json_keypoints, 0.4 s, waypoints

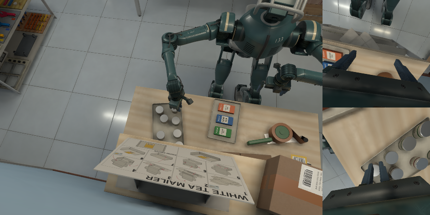R 511 -392 96, 13 16 -98, 98 -17 10, 17. L 343 82 128, 0 0 -100, 0 100 0, 110. Base. Camera 942 -327 1228, -34 -14 -93, -20 98 -7
{"right": {"points": [495.5, -410.6, 213.1, 493.0, -388.4, 93.7, 529.0, -394.8, 97.5]}, "left": {"points": [342.7, 82.1, 247.9, 342.8, 147.1, 127.9, 342.9, 17.1, 127.9]}, "base": [0.0, 0.0, 0.000]}

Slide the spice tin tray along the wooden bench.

{"right": {"points": [529.7, -472.2, 204.9, 538.6, -444.4, 87.0, 566.6, -468.0, 89.3]}, "left": {"points": [342.8, 82.1, 247.8, 342.8, 147.1, 127.7, 342.9, 17.1, 127.8]}, "base": [-0.3, 0.2, 0.000]}
